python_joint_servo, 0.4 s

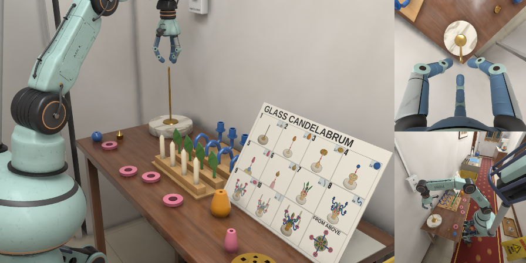R joints -12 24 62 -2 84 -78, 540 110 296, -1 0 -100, 0 100 0, 34, tips 0 -25 147, 21 12 147, -21 12 147. Torso joints 175. Base. Camera -538 -1146 669, 65 66 -38, 71 -70 -1
arm.servo_j([-0.211, 0.415, 1.080, -0.040, 1.470, -1.359])
arm.gripper.move(0.034)
arm.move_thumb(0.000, -0.025, 0.147)
arm.move_index(0.021, 0.012, 0.147)
arm.move_middle(-0.021, 0.012, 0.147)
torso.move(0.175)
base.move(0.000, 0.000, 0.000)

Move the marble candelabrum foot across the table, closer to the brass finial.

arm.servo_j([-0.214, 0.413, 1.169, -0.041, 1.382, -1.352])
